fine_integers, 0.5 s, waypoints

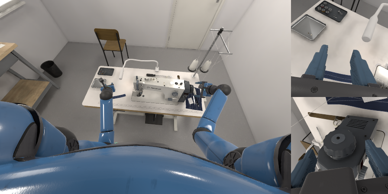R 613 -364 206, 53 31 -79, -83 0 -56, 94. L 574 358 220, 77 31 -56, 38 -92 0, 43. Camera 97 7 904, 50 5 -86, 10 -99 0
61344,-36438,20631,-18489,16815,-2634,9400,57370,35770,21968,-25760,-5120,-13706,4327

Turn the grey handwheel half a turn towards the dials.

61344,-36438,20631,-18490,16803,-2629,9400,57370,35770,16968,-25851,-5142,-13542,4327
